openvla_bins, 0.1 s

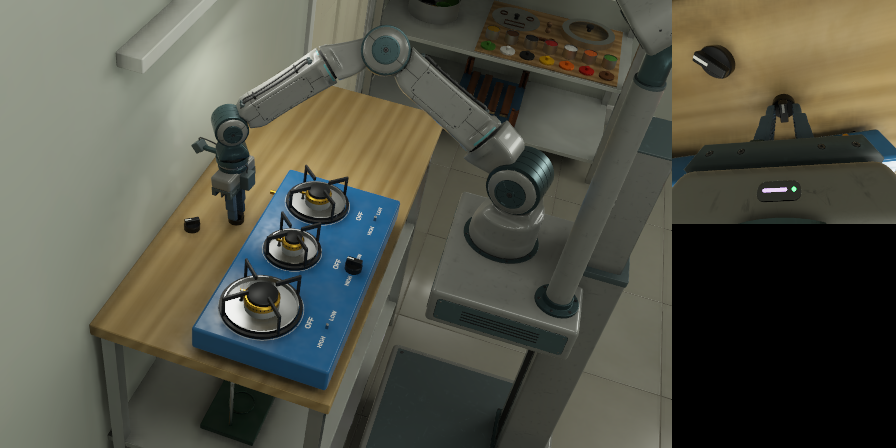R -223 -30 1838, -2 78 63, 41 -57 71, 24. Base. Camera 1246, 11 -74 -66

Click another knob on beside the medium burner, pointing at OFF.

128 128 128 128 128 128 0 128 128 128
